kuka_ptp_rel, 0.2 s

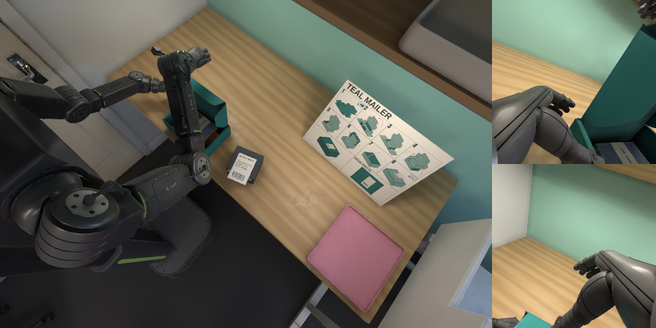R joints 38 0 -46 89 6 -69 58, 574 104 1083, 13 40 -91, 99 -1 14, 81, tips 12 -11 103, 18 88 105, 3 89 105, -11 90 102, -23 86 87. L joints 18 16 -4 45 105 -56 -34, 529 173 875, -1 -93 -37, -100 1 0, 80, tips 19 8 104, 18 -85 106, 4 -85 105, -11 -85 102, -23 -85 87. Torso joints 896. Base. Camera 212 -432 1736, 27 21 -94, 64 -77 1

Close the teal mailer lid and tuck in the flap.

R: PTP_REL {A1 0.23, A2 0.20, A3 -0.32, A4 -0.06, A5 0.20, A6 0.06, A7 0.33}
L: PTP_REL {A1 0.06, A2 -0.01, A3 0.00, A4 -0.11, A5 0.01, A6 -0.02, A7 -0.05}
L: GRIP(64.8)
